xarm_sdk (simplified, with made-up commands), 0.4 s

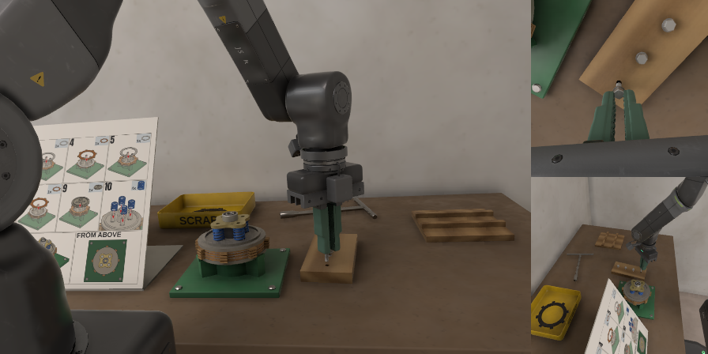R 425 -282 877, 0 0 -100, 61 -79 0, 8. Base. Camera -218 -307 1128, 96 17 -21, 16 -98 -8
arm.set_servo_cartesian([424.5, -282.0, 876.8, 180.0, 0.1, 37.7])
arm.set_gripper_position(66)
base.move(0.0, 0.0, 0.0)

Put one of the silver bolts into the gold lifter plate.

arm.set_servo_cartesian([424.4, -279.6, 882.2, 180.1, 0.1, 38.7])
arm.set_gripper_position(0)
